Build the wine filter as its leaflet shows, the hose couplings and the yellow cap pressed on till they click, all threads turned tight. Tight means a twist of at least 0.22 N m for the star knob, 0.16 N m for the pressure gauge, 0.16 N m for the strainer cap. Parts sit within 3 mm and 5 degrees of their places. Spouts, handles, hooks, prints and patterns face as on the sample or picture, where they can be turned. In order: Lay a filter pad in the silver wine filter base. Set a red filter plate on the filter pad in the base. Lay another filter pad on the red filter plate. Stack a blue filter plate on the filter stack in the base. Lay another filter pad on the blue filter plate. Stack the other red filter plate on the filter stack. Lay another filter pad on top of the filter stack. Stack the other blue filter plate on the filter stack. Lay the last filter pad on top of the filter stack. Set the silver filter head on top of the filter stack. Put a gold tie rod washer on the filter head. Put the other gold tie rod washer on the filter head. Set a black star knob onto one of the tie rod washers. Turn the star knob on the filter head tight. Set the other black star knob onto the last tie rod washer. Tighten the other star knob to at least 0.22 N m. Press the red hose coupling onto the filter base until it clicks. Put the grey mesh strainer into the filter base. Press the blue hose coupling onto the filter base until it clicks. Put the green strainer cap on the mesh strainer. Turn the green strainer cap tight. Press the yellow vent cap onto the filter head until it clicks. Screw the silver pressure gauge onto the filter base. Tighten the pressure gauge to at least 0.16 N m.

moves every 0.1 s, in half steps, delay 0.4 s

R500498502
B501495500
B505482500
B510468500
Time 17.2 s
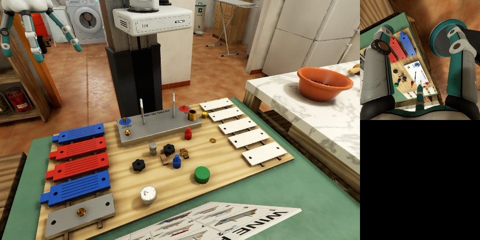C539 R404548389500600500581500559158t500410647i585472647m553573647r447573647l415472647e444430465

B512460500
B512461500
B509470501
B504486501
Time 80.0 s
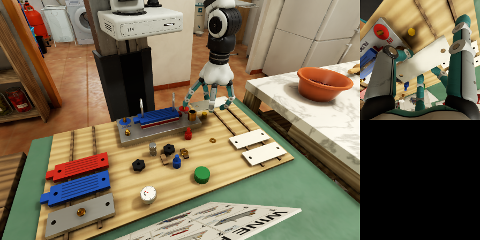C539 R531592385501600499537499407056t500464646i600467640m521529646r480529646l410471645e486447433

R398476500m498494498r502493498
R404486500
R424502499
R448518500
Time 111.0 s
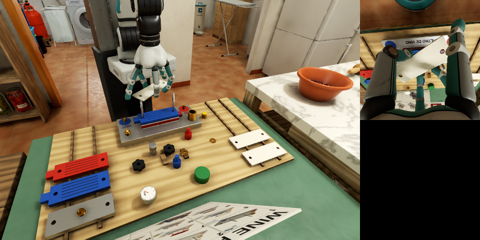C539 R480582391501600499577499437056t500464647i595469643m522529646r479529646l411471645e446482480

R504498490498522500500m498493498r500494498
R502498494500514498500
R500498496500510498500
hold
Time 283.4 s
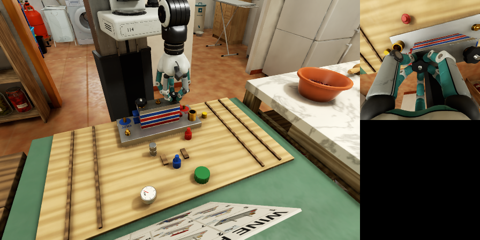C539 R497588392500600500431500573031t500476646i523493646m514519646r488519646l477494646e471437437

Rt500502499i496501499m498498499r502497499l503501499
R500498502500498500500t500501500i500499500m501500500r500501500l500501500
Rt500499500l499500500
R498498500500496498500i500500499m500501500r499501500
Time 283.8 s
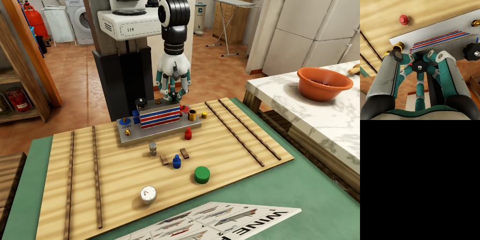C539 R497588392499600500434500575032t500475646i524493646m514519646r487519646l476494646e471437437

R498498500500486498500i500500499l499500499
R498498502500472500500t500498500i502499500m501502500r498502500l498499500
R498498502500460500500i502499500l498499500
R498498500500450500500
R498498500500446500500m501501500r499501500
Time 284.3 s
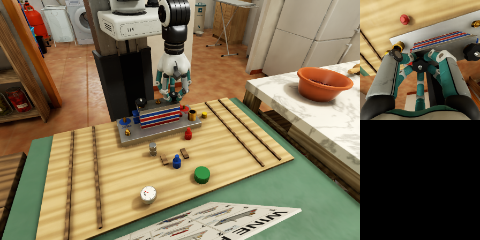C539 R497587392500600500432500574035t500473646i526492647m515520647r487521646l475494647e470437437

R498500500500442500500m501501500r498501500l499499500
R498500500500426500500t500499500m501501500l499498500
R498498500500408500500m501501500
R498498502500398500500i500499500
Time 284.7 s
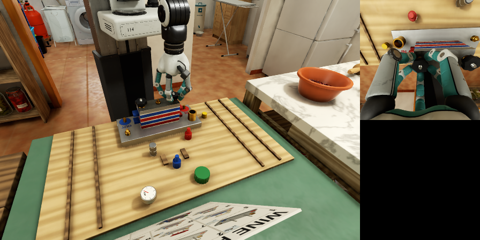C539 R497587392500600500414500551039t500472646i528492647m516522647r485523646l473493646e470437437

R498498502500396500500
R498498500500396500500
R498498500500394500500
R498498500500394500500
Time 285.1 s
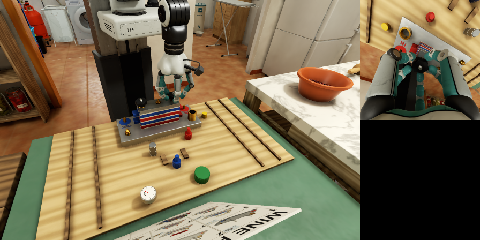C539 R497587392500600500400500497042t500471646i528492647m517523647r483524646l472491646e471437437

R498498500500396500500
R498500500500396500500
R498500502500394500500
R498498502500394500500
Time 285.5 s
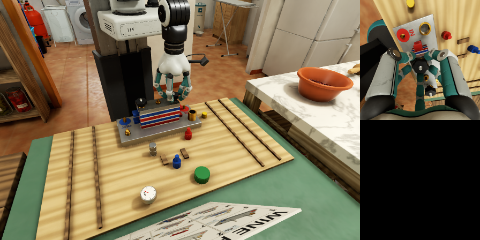C539 R497587392500600500432499427042t500471646i528491647m517524647r483524646l472491646e471437437

R498498500500396500500
R498498500500396502500
R498498500500396502500
R498498502500394500500
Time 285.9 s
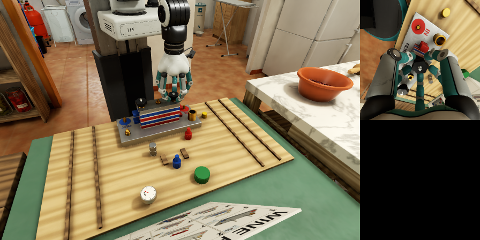C539 R497588392500600499506499400042t500471646i528491647m517524647r483524646l472491646e471437437

R498500502500394500500
R498498500500396500500
R498498500500396500500
R498498500500394500500
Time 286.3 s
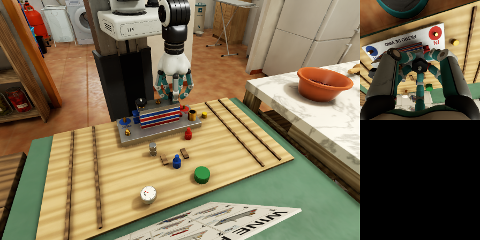C539 R497587392500600500575500434042t500471646i528491647m517524647r483524646l472491646e471437437

R498500500500394500500
R498498500500396500500
R496498502500396500500
R496498502500396500500
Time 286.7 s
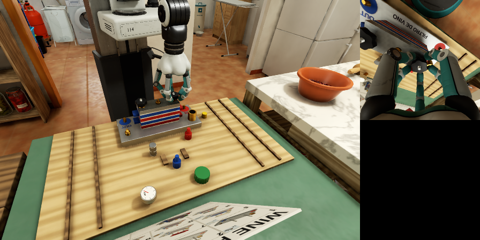C539 R497587392500600500600500508042t500471646i528491647m517524647r483524646l472491646e470437437

R498498500500402500500
R498498500500418500500
R498500500500434500500
R498500502498444500500
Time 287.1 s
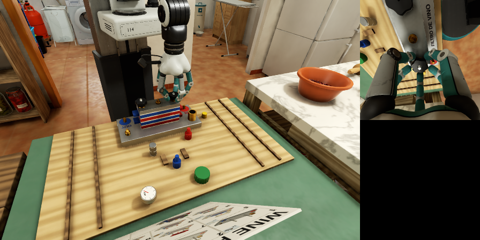C539 R497587392500600500564500577042t500471646i528491647m517524647r483524646l472491646e470437437

R498498500498448500500
R498498500500454500500
R498498500500464500500
R498498502500480500500
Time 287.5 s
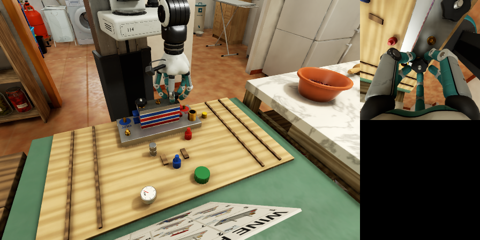C539 R497587392500600500505500600042t500471646i528491647m517524647r483524646l472491646e470437437

hold
hold
hold
R498500500500500500500t500503500i497501500m498497500r501498500l503501500
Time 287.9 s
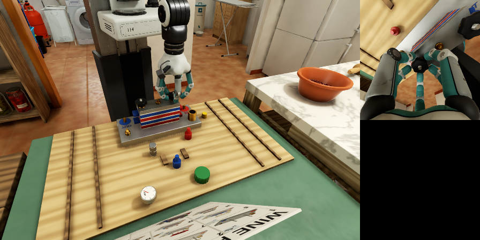C539 R497587392500600500474500596042t500471646i528491647m517524647r483524646l472491646e471437437

R498500500500498500500t500505500i495502500m497496500r502496500l504501500
R498498500i495502500m497496500l504501500
R498498500500502500500i498501500m497496500r502496500l504501500
R498498502500516500500t500499500i500500499m500499500r503497500l504501500
R498498502500532500500r503496500l500500499
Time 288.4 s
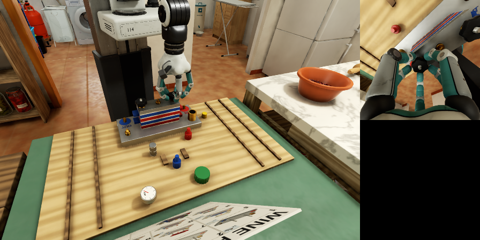C539 R497587392500600500468500595040t500472646i526491647m516522647r484523646l473491646e471437437

R498500502500544498500t500505498i492503497m496495497r502496498l505502498
R498500500500550498500t500510496i487505494m492490494r504493495l510503495
R498498500500554500500t500510496i486505494m492490494r504492495l512503495
R498498500500560500500m494490495l512502495
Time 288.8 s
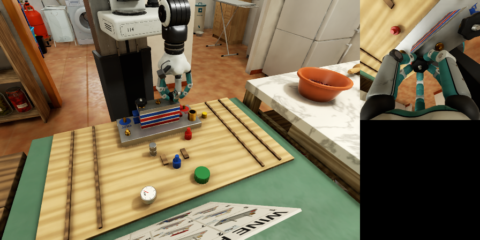C539 R497587392499600500476500597035t500473647i526491647m515520647r486520647l476492647e471437437

R498498500500576500500r505491495
R498498502500592500500t500509496
R498498502500600500500i487504494m494489494r505490495l513502494
R496498502500604500500t500511495i485505493m493488493r506489494l515502493
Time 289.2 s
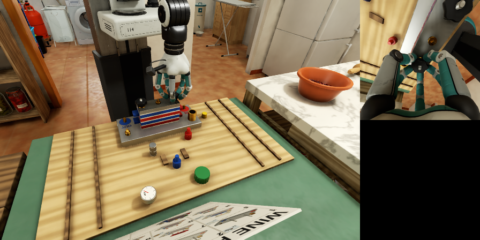C539 R497588392500600500514500599031t500475646i524492646m513519646r487519646l476493646e471437437

R496498502500606500500t500512494i484506492m492486492r507488493l516503492
R496498502500606498500
R496498502500604498500i484505493m493486493l517503492
R496498502500604500500
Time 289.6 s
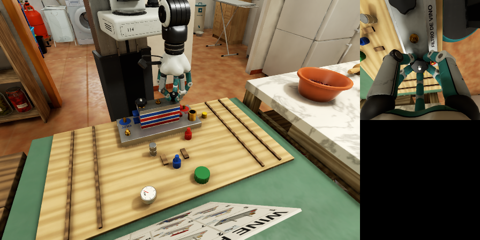C539 R497588392500600500575500566031t500475646i524492646m513519646r487519646l476493646e471437437

R496498502500606500500
R496498504500606500500
R496498504500606500500
R496498504500604498500
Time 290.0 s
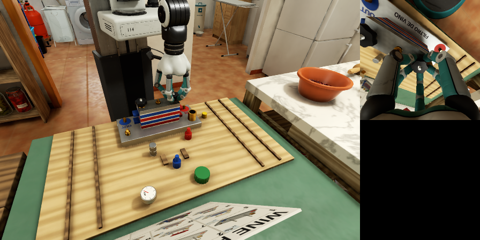C539 R497588392500600499600500493031t500475646i523493646m513519646r486519646l476493646e471437437

R498498504500604498500
R498498504502606500500
R498498504502606500500
R498498504500606500500t500511495i484504492m494485492r508487492
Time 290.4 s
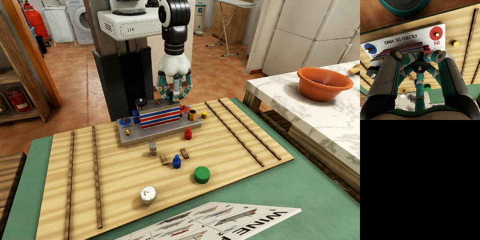C539 R497588392500600499564500423031t500476646i523493647m513519646r486519646l476493646e471437437

R498498504500606500500
R498498504500604500500
R498498504500604500500
R500498504500606500500
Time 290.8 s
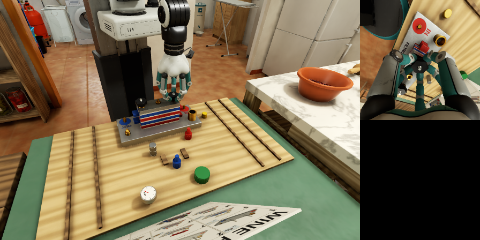C539 R497588391500600500490500401031t500476646i523493647m513519646r486519646l477493646e471437437

R500498504500606500500r506486493
R500498504500604500500
R500498504500604500500
R500498502500600500500
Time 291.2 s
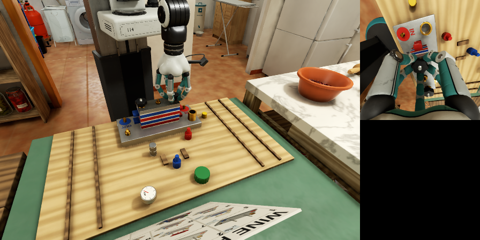C539 R496588392500600500422500438031t500476646i524493647m514519646r487519646l477493646e471437437

R500498502500582500500
R500498502500566500500
R500498502500558498500
R500498502500552498500
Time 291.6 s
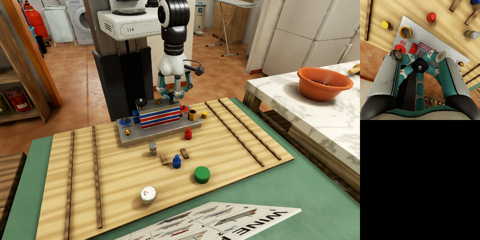C539 R496588392500600500401500512031t500476646i524493647m514519646r487519646l477493646e471437437

R500498502500544500500
R500498502500536500500
R500498500500522500500
hold
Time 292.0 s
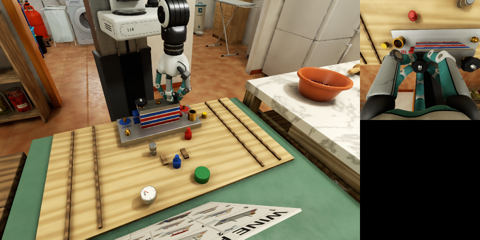C539 R497588392500600500419500559031t500475646i524492647m514518646r487519646l477493646e471437437

hold
R500498500500498500500t500509496i487504494m495489495r504490495l512502494
Rt500503499i496501499m498496499r501497499l504501499
Rt500499500i501500500m501500500r500501500l499500500
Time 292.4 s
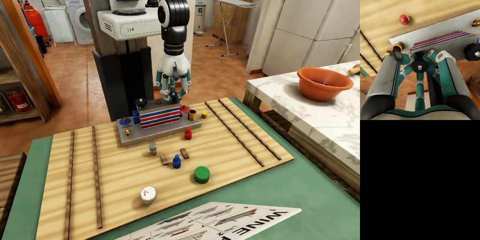C539 R497588392500600500434500575031t500475646i524492647m514518646r487519646l477493646e471437437

R498498500500496500500
R498498502500484500500m500500499r499500499
R498498502500472498500t500499500i500499500m501500500l499499500
R498498500500460498500t500497500i502498500m502502500r498502500l497499500
R498498500500450500500m502502499
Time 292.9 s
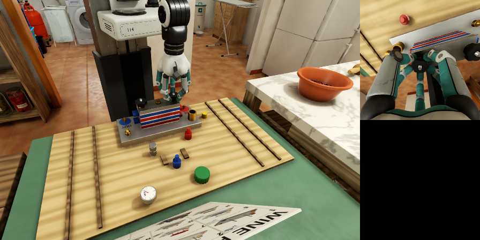C539 R497588392499600500433500575033t500474647i525492647m515519647r487520646l476493647e471437437

R498500500500446500500
R498500502500440500500m501502500
R498498502500424500500r499502501
R498498502500408500500l499499500
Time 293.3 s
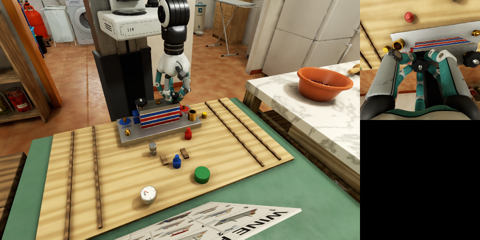C539 R497588392500600500420500560037t500472647i526491647m516521647r485520646l475492647e471437437

R498498500500400500500r499501500
R498498500500396500500r499501500
R498498500500396500500
R498498502500396500500
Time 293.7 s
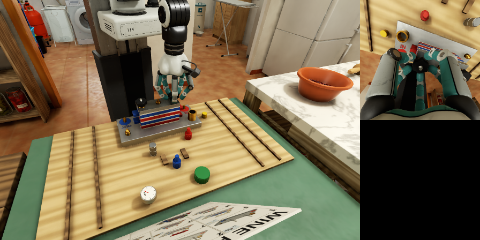C539 R497588392500600500401500515041t500471647i528490647m517523646r484522646l473492647e471437437

R498498502500394500500
R498498500500394500500
R496500500500396500500
R496500500500396500500
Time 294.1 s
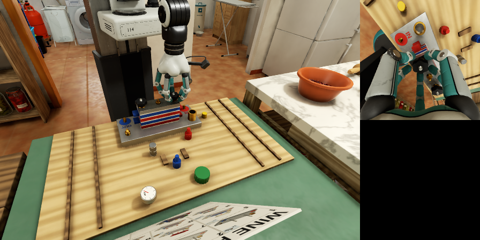C539 R497588392500600500419500442042t500471647i528490647m517523646r483524647l472491647e471437437

R498498500500394500500
R498498500500394500500
R498498502500396502500
R498498502500396502500
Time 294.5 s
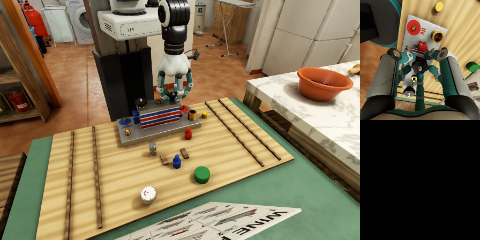C539 R497588392500600499485500401042t500471647i528490647m517523646r483524647l472491647e471437437

R498498500500394500500
R498498500500394500500
R498500500500396500500
R498500500500396500500
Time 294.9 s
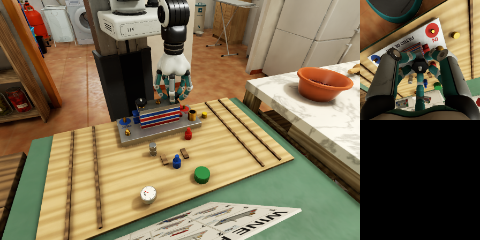C539 R497588392500600500561500421042t500471647i528490647m517523646r483524647l472491647e471437437

R498498500500396500500
R498498502500394500500
R498498502500394500500
R498498500500396500500
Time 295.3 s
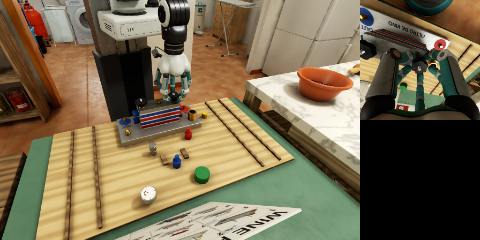C539 R497588392500600500599500488042t500471647i528490647m517523646r483524647l472491647e471437437

R498498500500398500500
R498500502500402500500
R498500502500418500500
R498498500500434500500
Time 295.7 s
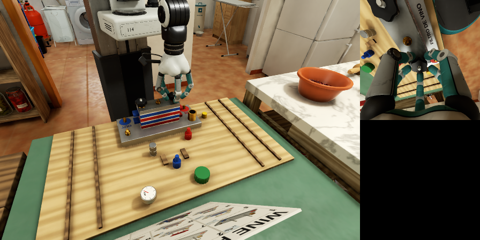C539 R497588392500600500577500563042t500471647i528490647m517523646r483524647l472491647e471437437

R498498500500442500500
R498498500500448500500
R498498500500456500500
R498498500500464500500
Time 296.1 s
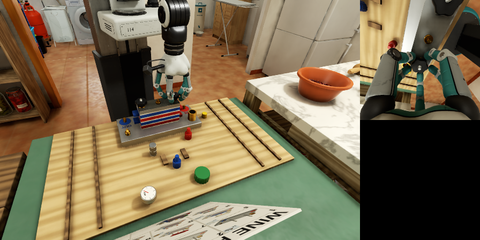C539 R497588392500600500517500599042t500471647i528490647m517523646r483524647l472491647e471438437

R498498502500478500500
hold
hold
hold
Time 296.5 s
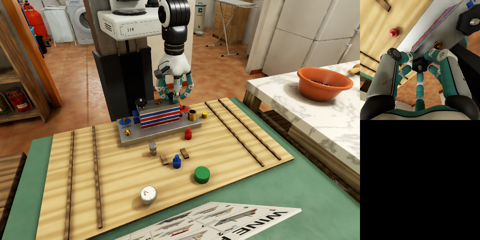C539 R497588392500600500477500597042t500471647i528490647m517523646r483524647l472491647e471438437

Rt500504500i495502499m498497500r502497500l503501500
Rt500505500i494502499m497496500r503496500l505502500
R498500500500498498500t500505500m497496500r503496500
R498500500500502500500t500500499i500501500m497496500r503496500l505502500
R498498502500516500500t500499500m500500499r503496500l505502500
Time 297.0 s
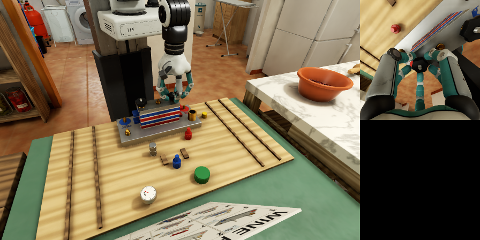C539 R497588392499600500468500595042t500471647i528491647m517523647r483524647l472491647e471437437

R498498502500532500500t500503499i497501499m498497499r501498499l503501499
R496500500498544500500t500508498i490503496m494493496r504493496l508502496
R496500500500552500500t500510496i486505494m492490495r506490494l512503494
R498498502500566500500i488505494
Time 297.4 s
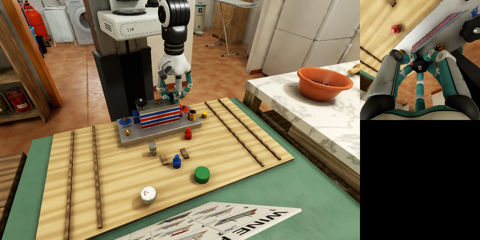C539 R497588392500600500470500595034t500473647i525492647m515520647r486520647l476493647e471437437

R498498502500580500500l512503494
R498498502500592498500t500509496i488505494m494490494r507490494l513503493
R498498502500598500500t500511495i486505493m493488493r508488493l515504492
R496498502500600500500t500512494i485506492m492487492r509487492l516505491
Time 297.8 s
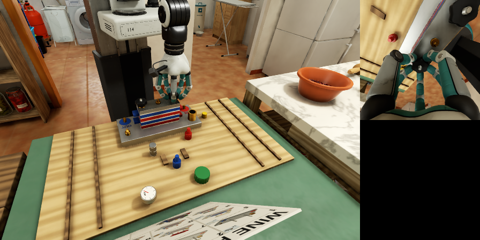C539 R497588392500600500505500600032t500475647i524492647m513519646r487519646l477493647e471437437

R496498502500602500500
R496498502500602500500
R496498502500600500500l516504492
R496498504500600500500
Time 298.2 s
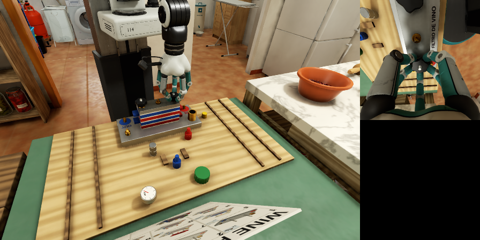C539 R497588392500600500569500573031t500475647i523492646m513519646r487518646l477493647e471437437

R498498504500602500500
R498498504500602498500
R496498504500600498500
R498498504500600500500
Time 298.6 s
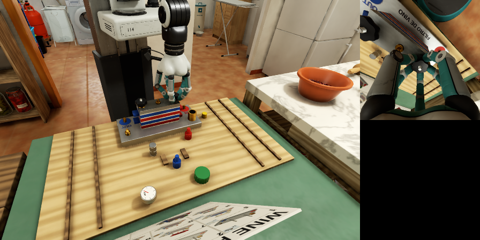C539 R497588392500600500600500505031t500476646i523492646m513519646r487519646l477494646e471438437

R498498504502602500500
R498498504502602500500
R498498504500602500500i486507493m491486492l517502492
R498498504500602500500
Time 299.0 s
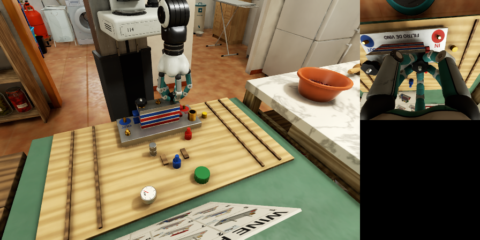C539 R497588392500600499575499434031t500476646i523492646m513519646r487519646l477495646e471437437

R500498504500602500500
R500498504500600500500
R500498504500594498500i486508492m489487492r506485492l516501492
R500498502500586498500
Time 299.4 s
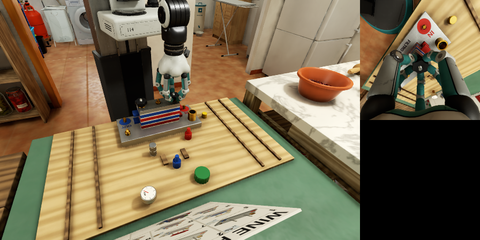C539 R497588392500600500508500400031t500476646i523492646m514519646r488520646l477495646e471438437

R500498502500572500500i486510492m488488492l516499492
R500498502500558500500
R500498502500546500500
R500498502500540500500r504484492
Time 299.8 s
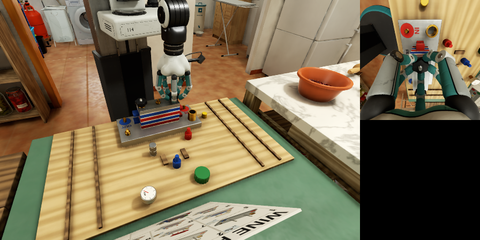C539 R496588392500600500440500420031t500476646i523491646m515519646r489520646l477495646e471438437

R500498502500540500500
R500498502500542500500
R500498502500542500500i486511492m487488492l516499493
R500498502500542500500
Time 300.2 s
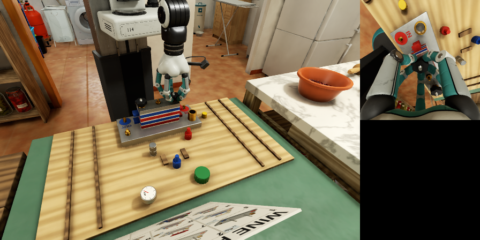C539 R497588392500600500413500450031t500476646i524491646m515519646r489520646l477495646e471438437

R500498502500544498500
R498498502500538498500
R498498502500522500500
Ri486512492m486488491r504483492l517498493
